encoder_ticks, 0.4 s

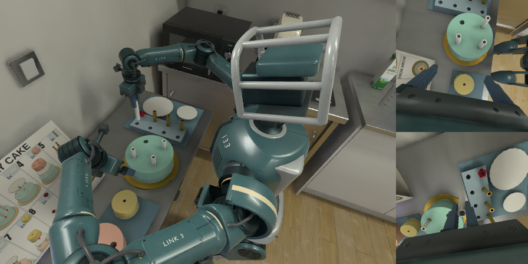R joints 104 28 -97 77 -79 92 52, 542 -152 1033, 1 -2 -100, -7 -100 2, 16. L joints 124 50 -124 106 -49 60 126, 439 152 1032, -2 -46 -89, -100 6 -1, 110. Torso joints 386. Base. Camera 116 460 1642, 15 -67 -73, -94 -32 10
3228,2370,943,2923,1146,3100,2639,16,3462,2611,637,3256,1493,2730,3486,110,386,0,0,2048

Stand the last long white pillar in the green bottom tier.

3248,2340,942,3083,1172,3071,2824,0,3461,2611,636,3257,1492,2728,3486,110,387,0,0,2048
